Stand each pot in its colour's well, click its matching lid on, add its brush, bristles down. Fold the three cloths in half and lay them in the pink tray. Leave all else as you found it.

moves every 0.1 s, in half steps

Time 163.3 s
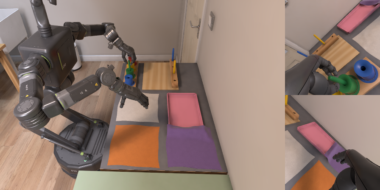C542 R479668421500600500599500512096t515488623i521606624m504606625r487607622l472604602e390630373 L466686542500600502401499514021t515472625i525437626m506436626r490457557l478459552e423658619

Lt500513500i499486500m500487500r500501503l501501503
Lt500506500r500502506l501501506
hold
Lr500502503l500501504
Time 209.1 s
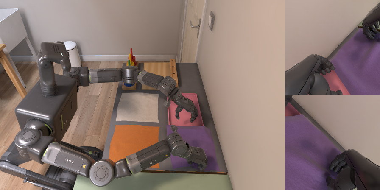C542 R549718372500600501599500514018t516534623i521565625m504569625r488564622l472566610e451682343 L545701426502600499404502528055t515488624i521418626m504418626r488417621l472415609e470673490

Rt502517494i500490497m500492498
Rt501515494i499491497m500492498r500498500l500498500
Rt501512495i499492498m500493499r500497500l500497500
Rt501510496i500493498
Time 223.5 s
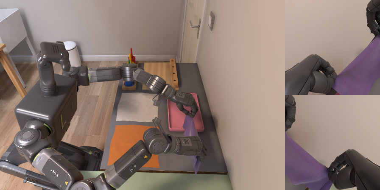C542 R543677359537593506592463513000t516546621i520561626m504556625r487552621l472554609e441677321 L546677410536593489411537527000t516448619i520442625m504446623r487447621l472444610e470667488

hold
R498498502
Li500517494m500505498r500501500
Le499478506
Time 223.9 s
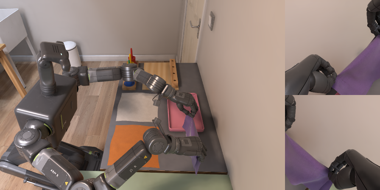C542 R543677359537593506592463513000t516546621i520561626m504556625r487552621l472554609e440677321 L546677410536593489411537527000t516448619i521442625m504446623r487447621l472445610e470667488

Le498454512
L498496502t502484491i499517493m501505498r500501500l500501500e494442513
Le493442509
Le492442503
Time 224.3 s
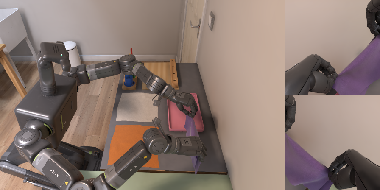C542 R543677359537593506592462513000t516546621i520561626m504556625r487552621l472554609e440677321 L546677410536593489411538527000t516448619i522443625m504447624r487448621l472446610e469655491

L498498502t502483491e490442499
Le486442498
Lm500506498e487444490
Li498517493l501501500e484442488
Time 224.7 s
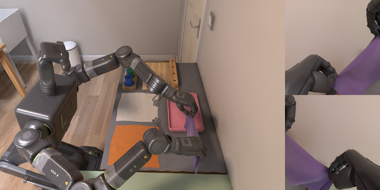C542 R543677359537593506592463513000t516546621i520561626m504556625r487552621l472554609e440677321 L546677410536593489411538527000t516448620i522443625m504447624r487448621l472446610e466643491

Lr500501500e484446486
Lt502482490m501506497e483450479
Li498517493l500501500e482450473
Le478448469
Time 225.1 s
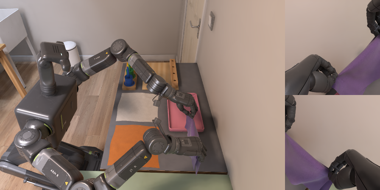C542 R543677359537593506592463513000t516546621i520561626m504556625r487552621l472554609e440677321 L546677410536593489411537527000t517448620i523444625m504447624r487449621l473447610e462631487

Le478454469
Lt502482490e485472478
hold
hold
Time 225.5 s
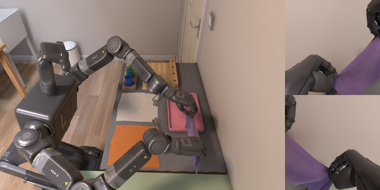C542 R543677359537593506592463513000t516546621i520561626m504556625r487552621l472554609e441677321 L546677410536593489411537527000t517448620i524444625m504447624r487449621l472448610e459624483

hold
hold
hold
hold
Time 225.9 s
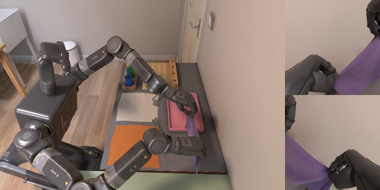C542 R543677359537593506592463513000t516546621i520561626m504556625r487552621l472554609e441677321 L546677410536593489411537527000t517448620i524444625m504447624r487449621l472448610e459624483

hold
hold
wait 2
R500496512 L500496512
R505494525 L504496527500500498500e507514523
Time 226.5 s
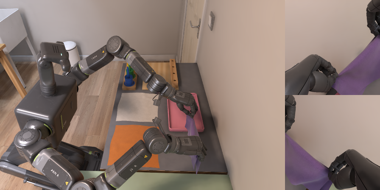C542 R544677361537593506592463513000t516546621i520561626m504556625r487552621l472554609e441677322 L546676411536593489411537527000t517448620i524444625m504447624r487449621l472448610e459624484

R508494542500500498500 L508494544e506520543
R511492554501500496500 L511494554498500498500e507526551
R513492562501500496500 L513492562499500496500e504528559
R515490565499500496500 L515492567499500496500e498520554
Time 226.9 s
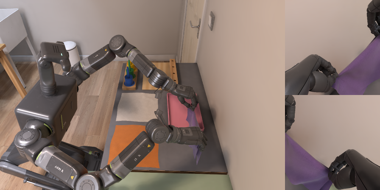C542 R547676372539592506591461513000t516546621i520561626m504556625r487552621l472554609e445676327 L550675423538592489412540527000t517448620i524444625m504447624r487449621l472448610e460628494

R515488567499500496500 L513492566499500496500e491508547
R513492562501500496500 L511492562
R511492552 L511492552500500498500
R509496540501500496500 L509494540500500498500
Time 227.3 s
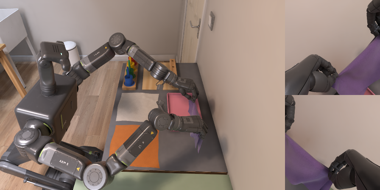C542 R550675385541591506590459513000t516546621i520561626m504556625r487552621l472554609e449675336 L553674435540591488413542526000t517448620i524444625m504447624r487449621l472448610e458630504

R503496521 L503496523
hold
hold
L498498498
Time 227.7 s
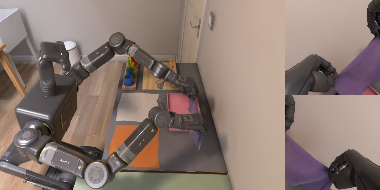C542 R550674386542591506590458513000t516546621i520561626m504556625r487552621l472554609e450674338 L553674437540591488413542526000t517448620i524444625m504447624r487449621l472448610e457630506

R498498500
hold
L498498498
hold
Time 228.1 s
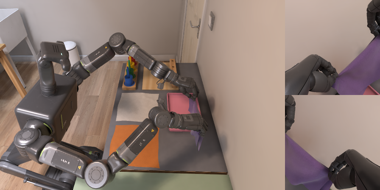C542 R550674386542591506590458513000t516546621i520561626m504556625r487552621l472554609e450675338 L553674437540591488413542526000t517448620i524444625m504447624r487449621l472448610e457630505

hold
hold
L498498500
hold
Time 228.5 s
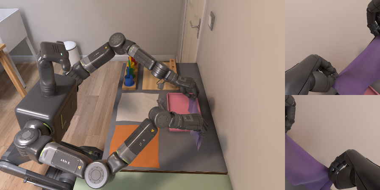C542 R550674386542591506590458513000t516546621i520561626m504556625r487552621l472554609e450675338 L553674437540591488413542526000t517448620i524444625m504447624r487449621l472448610e457630505

hold
hold
R500498512 L500498512
R504498527 L502498529498500498500
R508498546 L507500547
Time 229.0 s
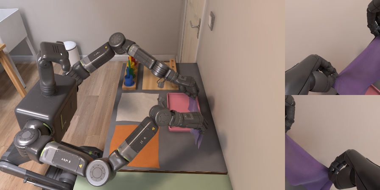C542 R551675390542591506590458513000t516546621i520561626m504556625r487552621l472554609e451674340 L554675440541590488413543526000t517448620i524444625m504447624r487449621l472448610e457631507

R510498558 L510500558
R511500568 L511500566
R512500570500500498500 L512500570e493524537
R512500570 L512500570500498498500
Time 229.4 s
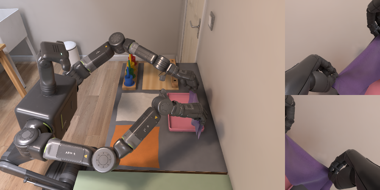C542 R554675403542591506590458513000t516546621i520561626m504556625r487552621l472554609e454672351 L557675453541590487413543526000t517448620i524444625m504447624r487449621l472448610e455635516

R514500571500498498500 L512500570
R513500568e509480564 L512500570
R513502568e506472561 L514502571
R513504568500500498500e503464563 L515504569
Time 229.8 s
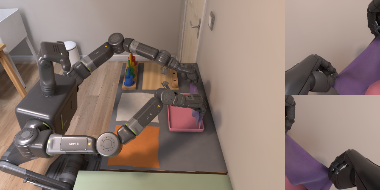C542 R558676418542590507589457514000t516546621i520561626m504556625r487552621l472554609e456668365 L560676468542590488414543525000t517448620i524444625m504447624r487449621l472448610e452639523

R513508564e497464564 L513508562500498498500
R511512550e496472558 L511514550
R509518536e493484550 L509520538
R505514521e493492535 L507514521
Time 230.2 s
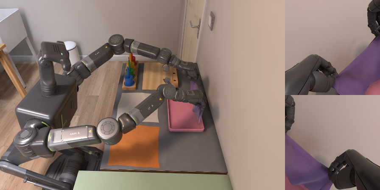C542 R561679430543590507589457514000t516546621i520561626m504556625r487552621l472554609e456662376 L563680480542590488414544525000t517448620i524444625m504447624r487449621l472448610e451643526

R501506510e497494524 L503506508
L498500502
hold
hold
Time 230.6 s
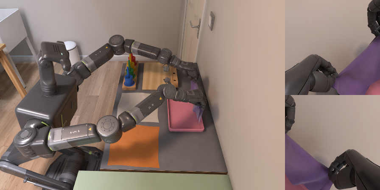C542 R561681431543590507589457514000t516546621i520561626m504556625r487552621l472554609e455661378 L564681482542590488414544525000t517448620i524444625m504447624r487449621l472448610e451643527

hold
hold
hold
L497496495
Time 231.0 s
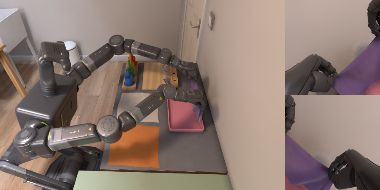C542 R561681431543590507589457514000t516546621i520561626m504556625r487552621l472554609e455661378 L564681482542590488414544525000t517448620i524444625m504447624r487449621l472448610e451643527

R495498495
hold
L494496497
hold
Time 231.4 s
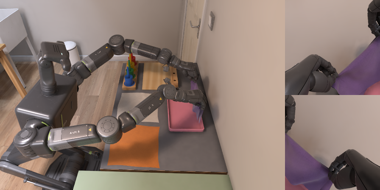C542 R561681431543590507589457514000t516546621i520561626m504556625r487552621l472554609e456661378 L564680481542590488414544525000t517448620i524444625m504447624r487449621l472448610e451643527

hold
hold
hold
hold
